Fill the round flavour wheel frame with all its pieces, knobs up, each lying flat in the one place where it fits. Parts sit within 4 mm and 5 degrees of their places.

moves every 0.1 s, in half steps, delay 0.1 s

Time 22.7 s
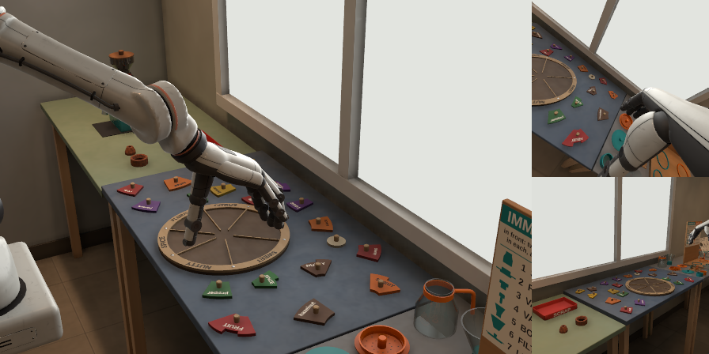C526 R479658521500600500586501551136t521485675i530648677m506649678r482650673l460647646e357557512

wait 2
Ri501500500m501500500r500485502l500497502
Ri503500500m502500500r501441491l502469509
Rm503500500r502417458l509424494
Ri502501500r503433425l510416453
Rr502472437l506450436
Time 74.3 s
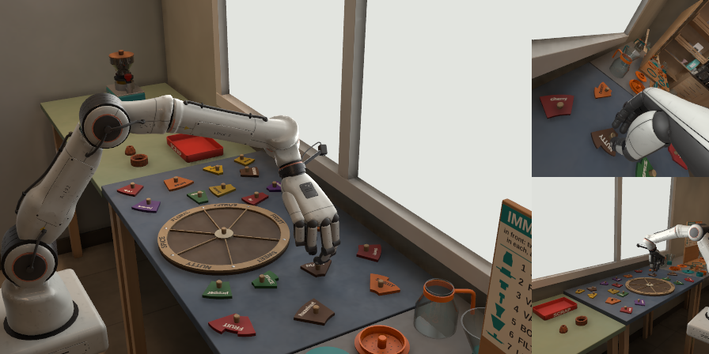C526 R526718592500600500551500414017t521547677i534586678m509586678r486557594l470555585e409629586

R497518499
R498524501
R498522501t500503500i500497500m500496500
R497516499t500505500i500495500m500494500
R499508498t500505500i500495500m500494500
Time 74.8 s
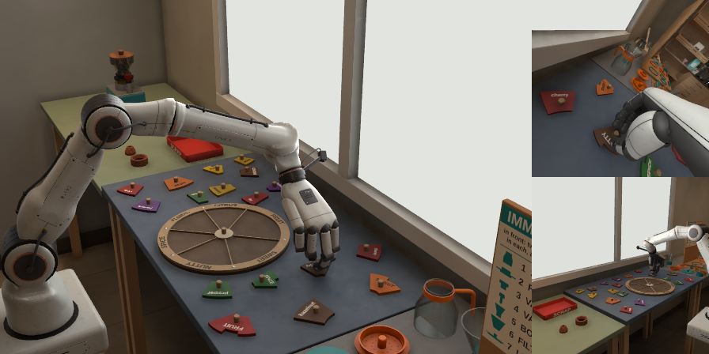C526 R525723593500600500551500414014t521549677i534584678m509584678r486557594l470555585e410630586

R499504498t500505500i500494500m500494500
Rt500505500i500494500m500494500
Rt500501499i499499499m500498499
Rt501505498i499498499m500498498r500500499l500500499
Rt501507498m500498498r500500496l501500496
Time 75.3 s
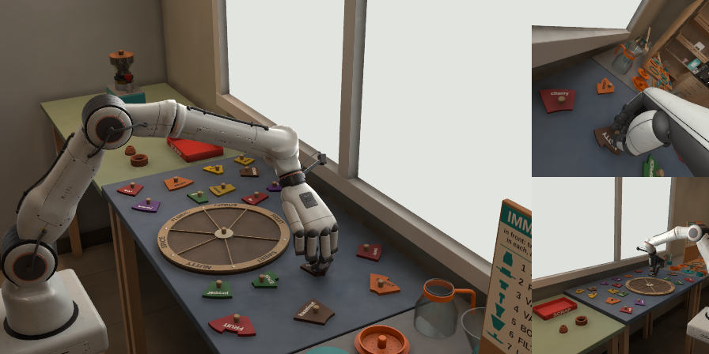C526 R526724592500600500551500414005t521552677i534579678m509577678r486557594l470555585e410630586

Ri499497499
R498496501t500506498r500500496l501501496
R498484501499498498500r500500496l501501496
R496470500499496498500r500500496
R488456502500488500500r500501496l500501497
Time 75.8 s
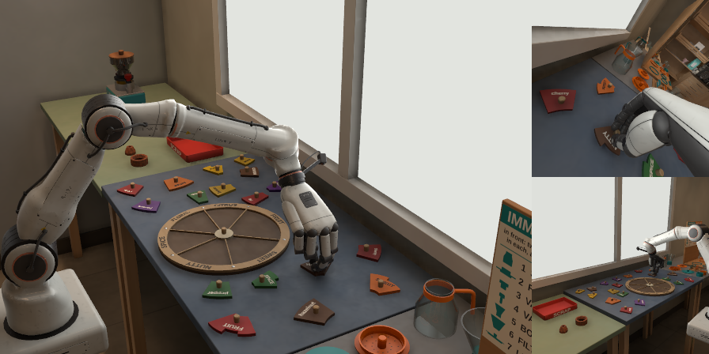C526 R526722593501600500552500414003t521554676i534579678m509578678r486557587l470556578e408629586

R481450507500478500500
R474460510500470500500r500501497l500501498
R468476512500466500500
R468490512500464500500r499502498l500501498
R468492512500464500500
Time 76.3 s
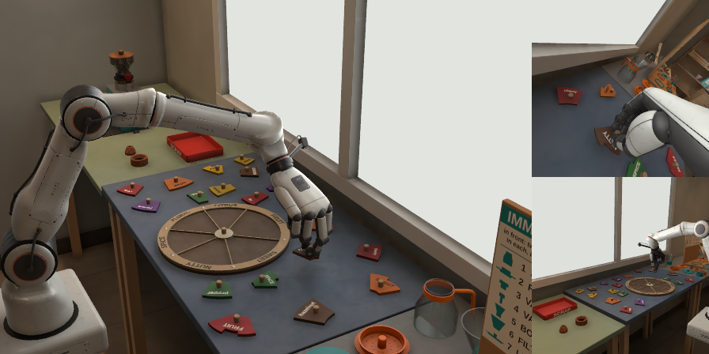C526 R520713595500600500571499430003t521554676i534579678m509578678r486558583l470558575e396621582

R468494510500464500500
R468494510502464499500
R466494511502462499500
R466492511502462499500
R468492512503464501500
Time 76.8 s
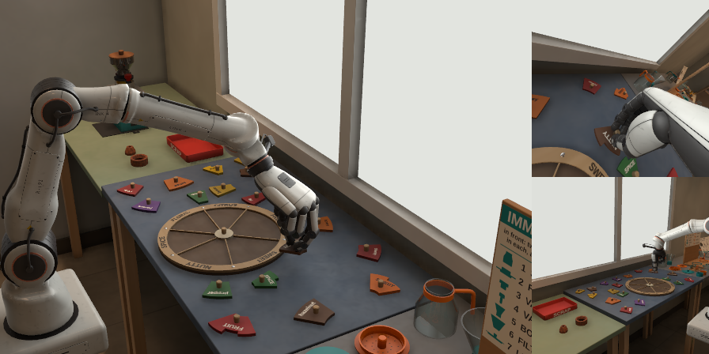C526 R511712599501600499591499459004t521554676i534579678m509578678r485560582l469558574e383616577

R468492512501464502500
R468492512500464500500
R468494510502464499500
R468494510503464501500
R468496512503462501500
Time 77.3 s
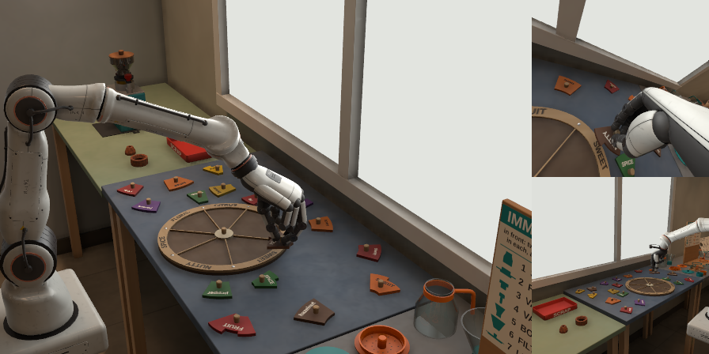C526 R502711602501600499600499493003t521554676i534579678m509577678r485560582l469558574e373614573

R469496514502462499500
R468496512500464500500
R468496512501464502500
R468498512503464501500
R468500512503464501500
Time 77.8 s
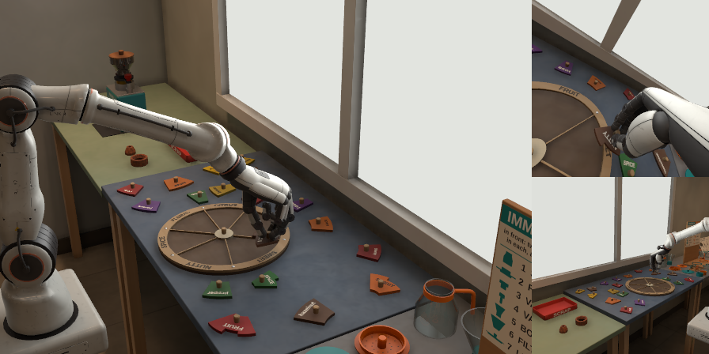C526 R494710606501600499596499528003t521554676i534579678m509577678r485560582l469558574e366614571

R469502514503462501500
R469502514501462504500
R468502512501462504500
R466502513503462501500
R468502512503464501500
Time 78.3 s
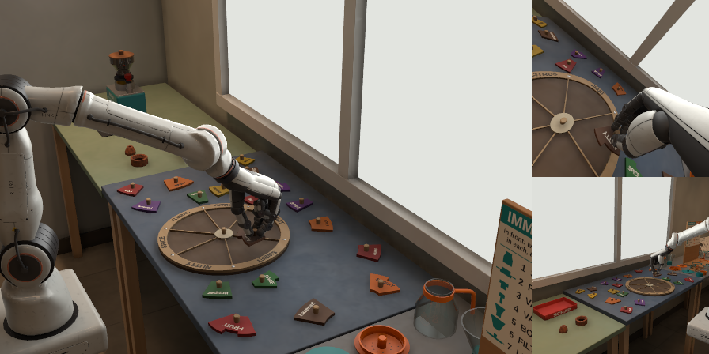C526 R486711609501600499580500560003t521554676i534579678m509577678r485560582l469558574e364613570

R469504514501462502500
R469504514501462504500
R469504514501462504500
R469504514501462502500
R468504512501464502500
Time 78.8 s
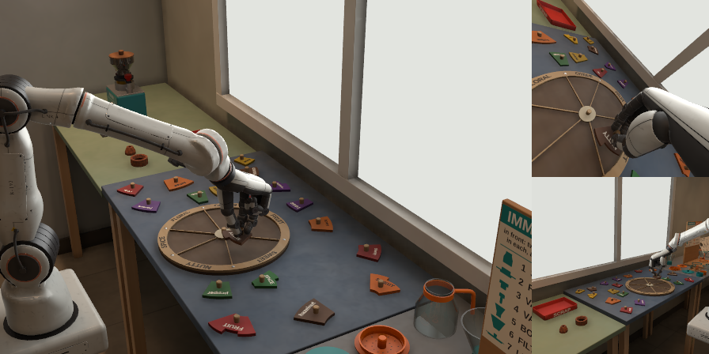C526 R477712613501600499555500584003t521554676i534579678m509577678r485560582l469558574e366614570

R468504512501464504500
R467504515501462504500
R467504515501462504500
R468504512501462504500
R470506511501464502500t499505499r500501499
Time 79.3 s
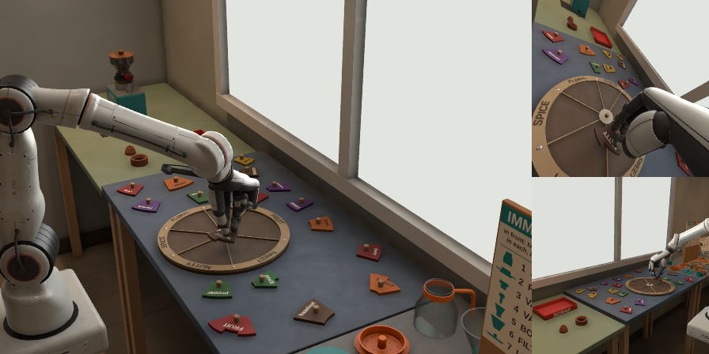C526 R469713616501600500523500597003t521554676i534579678m509577678r485560582l469558574e369614571

R473512513501468502500
R476518509500474504500
R485520506500482504500
R493520503501490502500
R496514501
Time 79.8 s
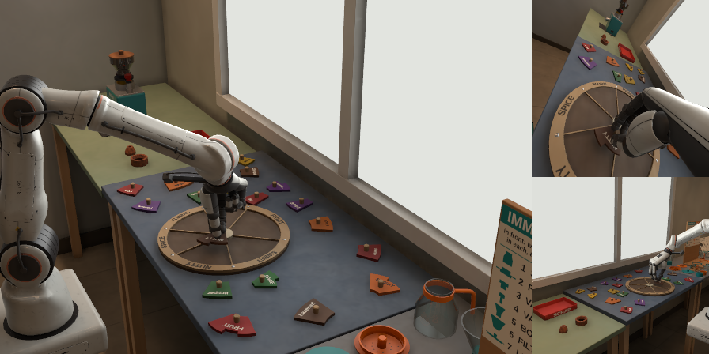C526 R463718619501600500498500600004t521554677i534579678m509578678r486560582l469558574e374614572

hold
hold
Rt499503498i500498499m500499499r500500501l501500501
R497498499r500499502l501500502
R497500499498502501500t500504499l501499502
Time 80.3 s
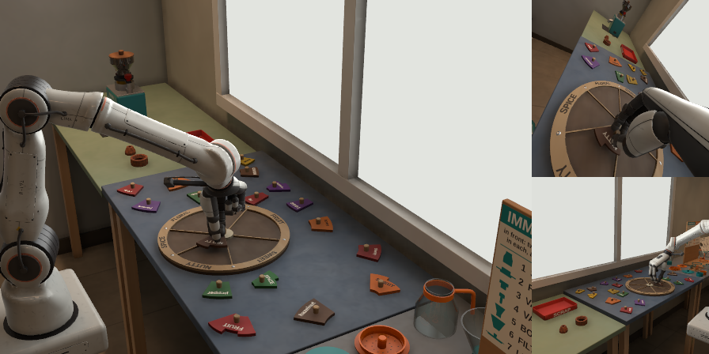C526 R463719619500600500498500600004t521553676i534579678m509578678r486560582l469558574e374614572

R496504500r500499501
R497506499498502501500
R500508500
R501508502
R500508504
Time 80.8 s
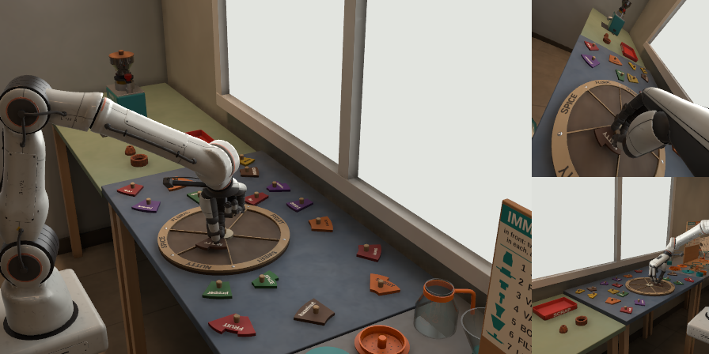C526 R463721619500600499499501600004t520554676i534579678m509578678r486559584l470557576e374614572

R500506504
R501506504
hold
hold
hold
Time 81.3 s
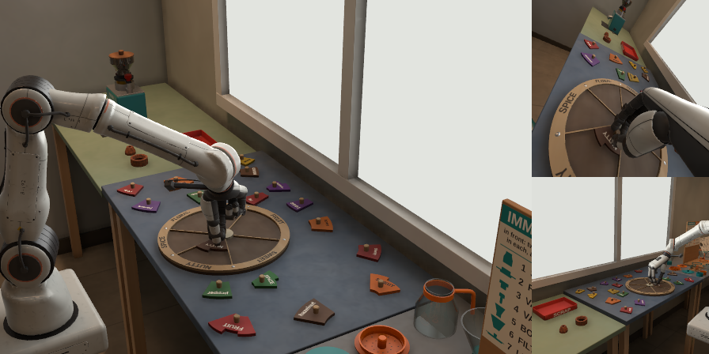C526 R463722620500600499499501600004t521554676i534579678m509578678r486559584l470557576e375615572

Rt500502500i500499500m500499500
R498500501t500499500i500499500m500499500
Ri500501500m500501500
Rt500499500i500502500m500502500
R499498498t500498500i500503500m500503500
R499494498t500497500i500504500m500503500
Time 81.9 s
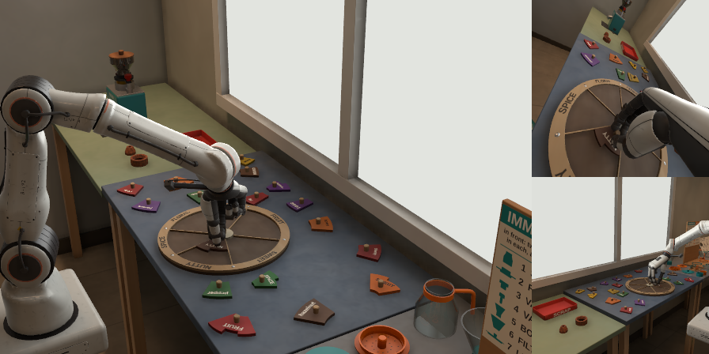C526 R463722620500600499499501600007t520552677i534581678m509580678r486559584l470557576e375615572

R501484497t501495500i500504500m500506500r500499503l500499502
R507472495502502499500t501497500
R525462486502508499500m500503500l500499502
R545460477500514500500i499501500r500500503l501500502
R570470465500522500500l501500502
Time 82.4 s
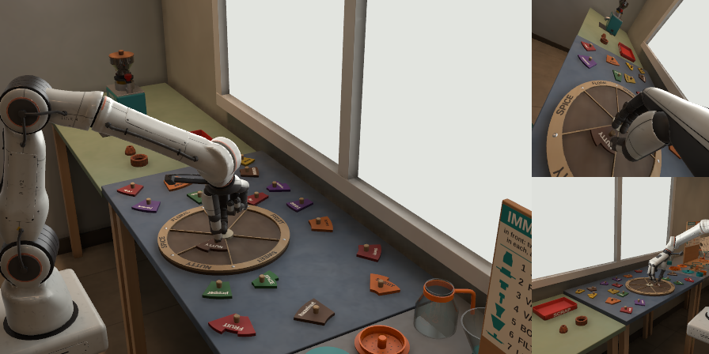C526 R467716618500600500503500600017t521547677i534585678m509586678r486558587l469556578e375615572

R588484456501528502500r500500503l501500502
R595486453500530500500r500500503l500500502
R595486453499530498500r500500503l500500502
R594484454499530498500r500500503l500500502
R594486454499528498500r500499502l501500502
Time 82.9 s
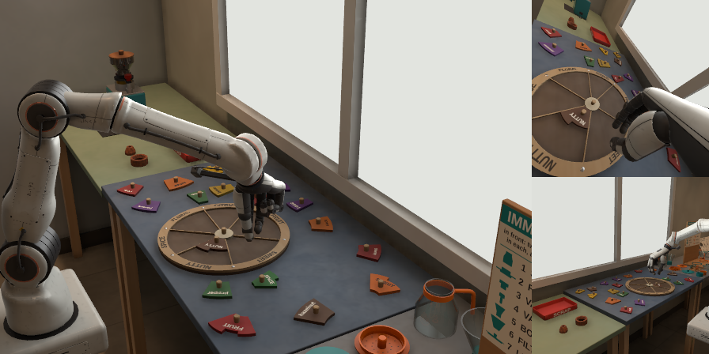C526 R491711606499600500529501596017t521547677i533586678m509586678r486558592l469556582e389618570

R594488454499528496500l501500502
R597492452499530496500
R595498453499530496500
R597502452500530496500
R595506453500530496500
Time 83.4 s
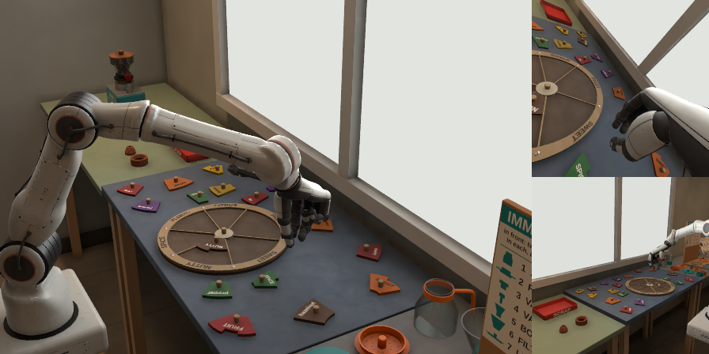C526 R517709593498600500554501584017t521547677i533586678m509586678r486557594l470556584e405625567

R594508454499530496500
R594512454499530496500
R594512454499530496500
R595512453499530496500
R594510455500530496500
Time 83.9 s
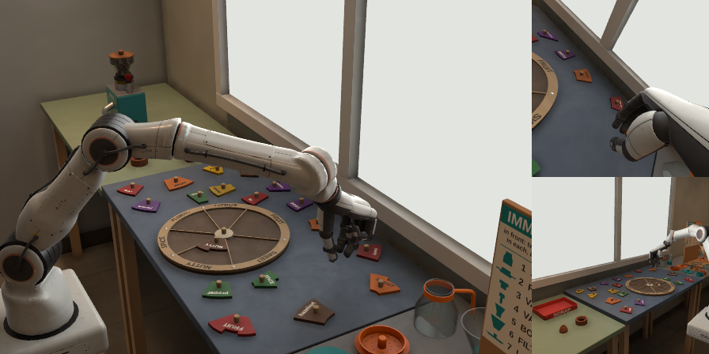C526 R543712580498600500575501566017t521547677i533586678m509586678r486557594l470556584e422637564

R581512460500526496500
R563514469498520494500
R539516483498512494500
R519516493499506496500
R507510497
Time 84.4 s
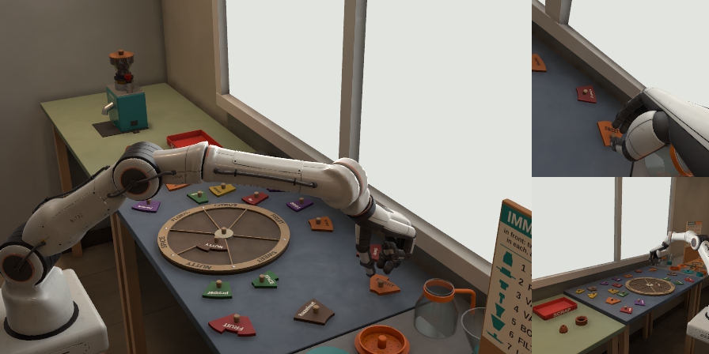C526 R560717572499600500586501552017t521547677i533586678m509586678r486557594l470556584e432649562

hold
hold
hold
hold
hold
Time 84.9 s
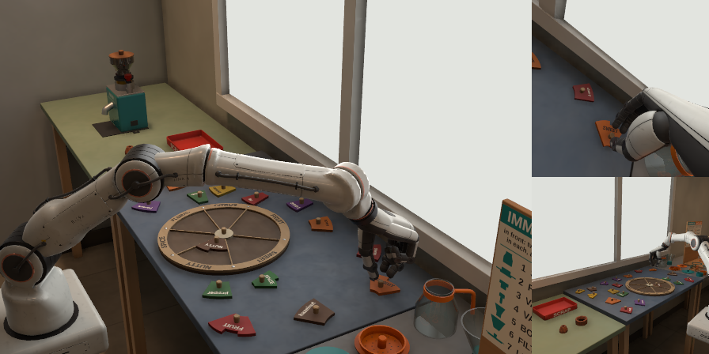C526 R561718572500600500586500551017t521547677i533586678m509586678r486557594l470556584e432649562

R496508501
R497520503
R497524503
R496522501t500503500i500498500m500497500
R498516501t500505500i500495500m500495500
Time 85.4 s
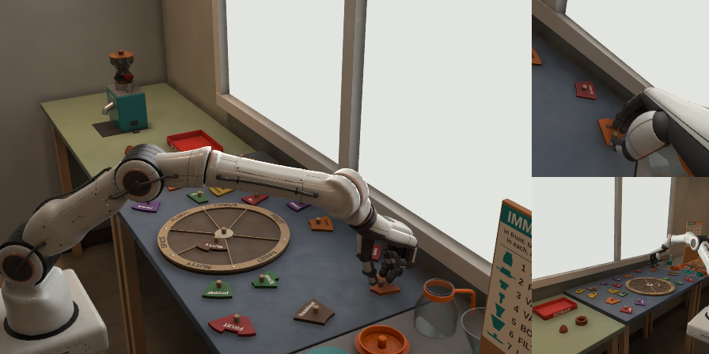C526 R561723572500600500586500551016t521548677i533585678m509585678r486557594l470556584e432649562

R498510501t500505500m500495500
R498504501t500505500i500495500m500495500
Rt500505500i500495500m500495500
Rt500501500i500495500m500500499
Rt500504498i500499499m500498498
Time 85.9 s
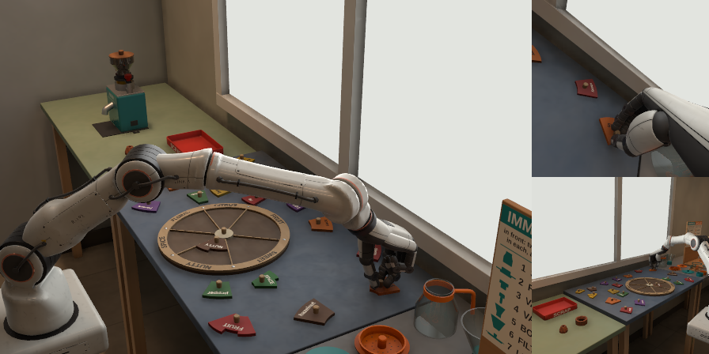C526 R561724572500600500586500551005t521553677i534579679m509579678r486557594l470556584e432649562

Rt501507497i499498498m500497498r500501496l500500497
Rt501506498i499499499r500500496
Rt500504499m500498500r500500496l501501496
R496484501r500500496l501501497
R493468503500502500500r500501496l500501497
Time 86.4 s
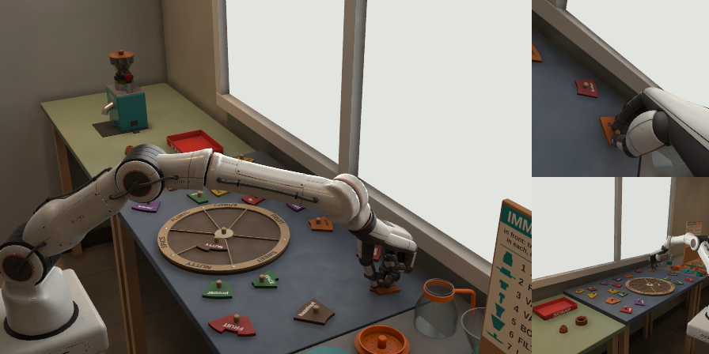C526 R560724572500600500586500551004t521554676i533580678m509579678r486557588l470557579e432649562

R482446509500508500500l500501497
R469440518500516500500t500505499m499497499r499501497
R451454529500526500500i500497499r499501498
R435474538500534500500r499502498l500500498
R428486540498536501500t501506498i499496499m500497499r500502498
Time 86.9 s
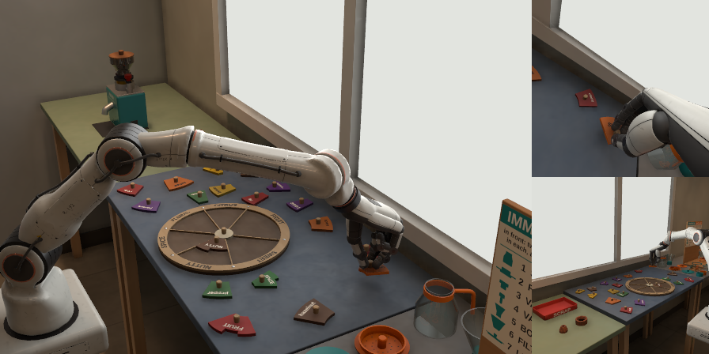C526 R551713578500600501594500534003t521554677i534579678m508578678r486559584l469558576e418634567

R427486543498538501500r500501498
R428486542498538501500l501501499
R428486542498538501500
R428488542498538501500
R428490542499538503500
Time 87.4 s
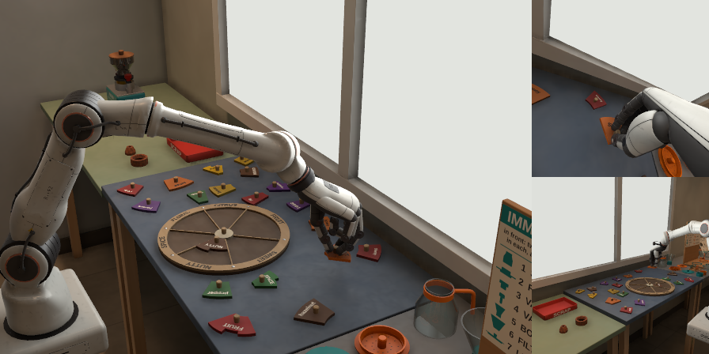C526 R532710590501600501600499498003t522554676i534579678m509578678r486560582l470559574e397621574

R428492542499536503500
R430494542499538503500
R430498542499538503500
R430500542499538503500
R430504542499538503500
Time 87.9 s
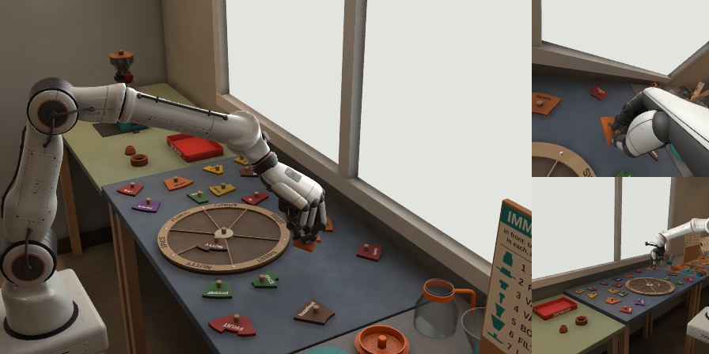C526 R513709601502600501593499463003t522554676i534579678m509578678r486560582l470559574e383617577

R430506540500538504500
R430510540500538504500
R432510541499538503500
R430512542499538503500
R430512542500538504500
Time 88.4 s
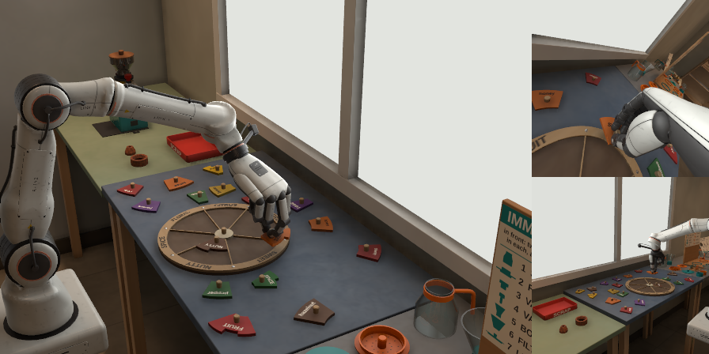C526 R494711612502600500574498433003t522554676i534579678m509578678r486560582l470559574e379616580

R430512542500538504500t499506498r500501499
R430510542500538504500
R439514536500532504500
R451522529500526504500
R470526518500516504500
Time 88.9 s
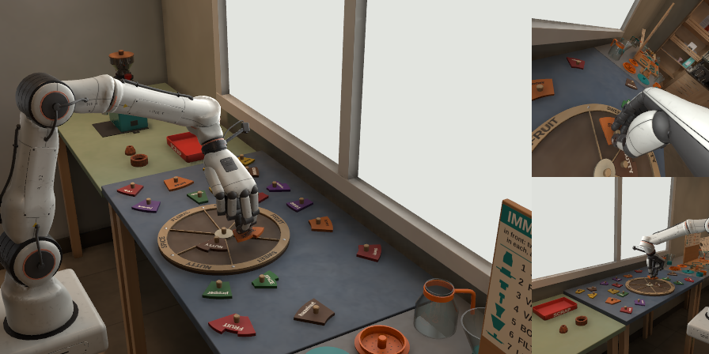C526 R477715622502600500549499413003t521554676i534579678m509578678r486561582l470559574e380617586

R486524508501508504500
R494514502
hold
R500498500501500502500
R499500498
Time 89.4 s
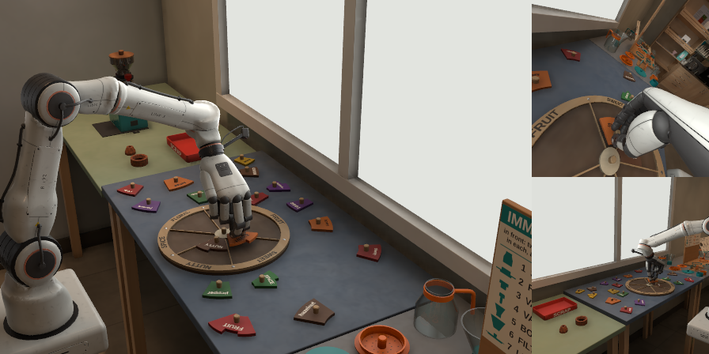C526 R475718624501600500546500411003t521554676i533579678m509578678r486561582l470559574e381617587

hold
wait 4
R499502498
R499506498
R499508498
R499508498
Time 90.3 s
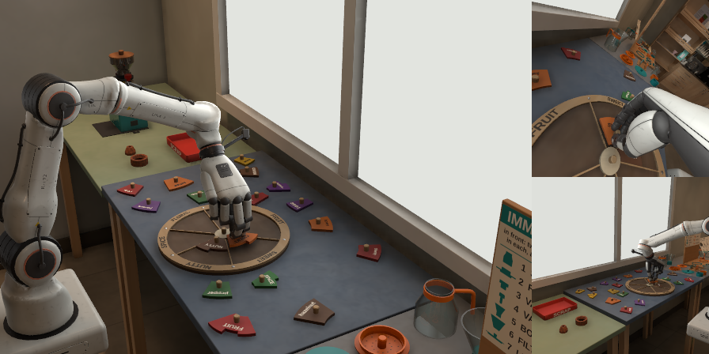C526 R475720624500600500546500411003t521554676i533579678m509578678r486561582l470559574e382618587

R497508499t501505499i499495498
R496508501
R497506503
R496504501
Rt500504499i499498499m500499500r500499500
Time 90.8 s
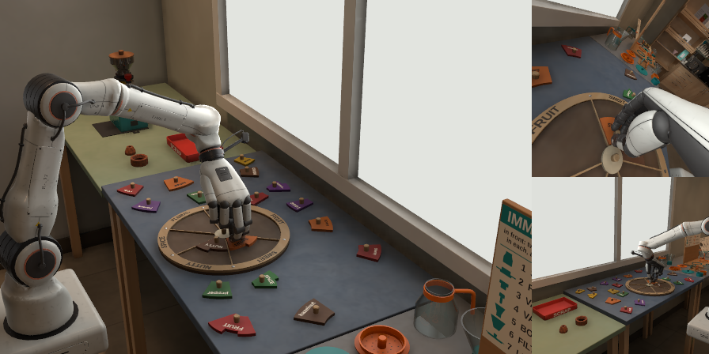C526 R475722624500600500546500411003t521554677i534578678m509578678r486561582l470559574e382618588

R497500499r500499501l500499501
Rr500499502l500499502
hold
Rt500503499i500497499
R499502498t500501500i500499500m500499500r500500499l500500499
Rt500499500i500501500m500501500
Rt500498500i500502500m500502500
Rt500498500i500502500m500503500
R499500498t500497500i500503500m500503500
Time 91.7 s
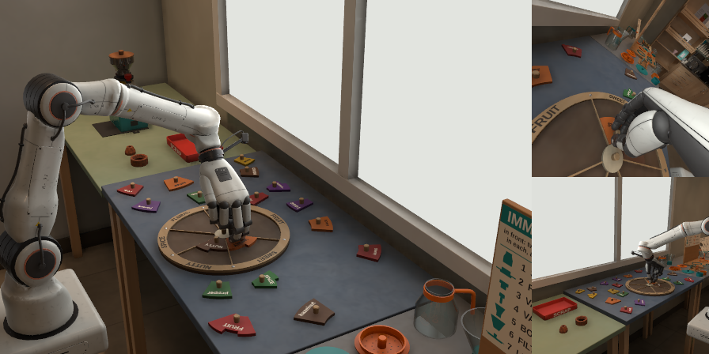C526 R474722624500600500546500411005t521554676i534581678m509579678r486559583l469558575e382618588

R499496498t500493500i500506500m500507500r500500501l501500501
R499486496t500493500i500506500m500507500r500500504l501498504
R501472491i500502500m500503500r500500505l501497504
R503460473500504500500t500499500r499500505l501497504
R502456450500508500500t500501500l501499503
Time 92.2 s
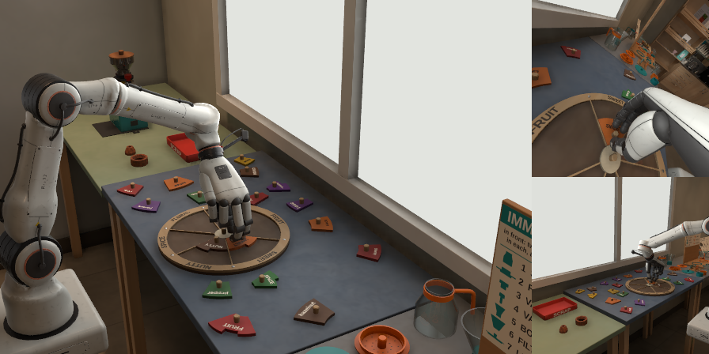C526 R475718623500600500546500411019t521546676i534587678m509586678r486559587l470555579e380617586

R503466424500510500500i500499500r500500503
R504478404500512500500r500500503l501500502
R505486395500514500500l500500502
R506486397499514498500r500499502
R505488395497514499500l500501502
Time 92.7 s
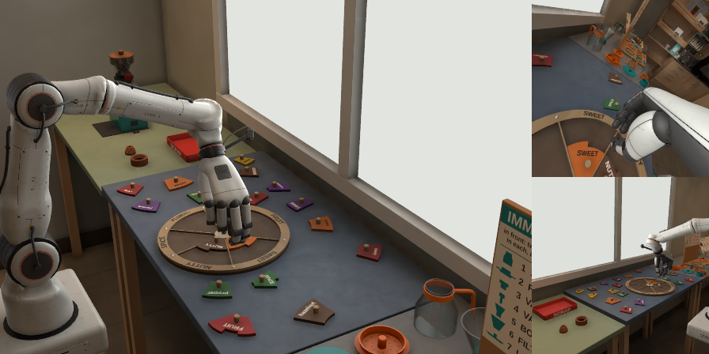C526 R476711600500600501536501407017t521547676i534585678m509586678r486559592l470554583e373615577

R505490395496514501500r500499501
R507496395498514501500r500499501
R505504395497514499500
R505510395497514499500
R506512397497514499500
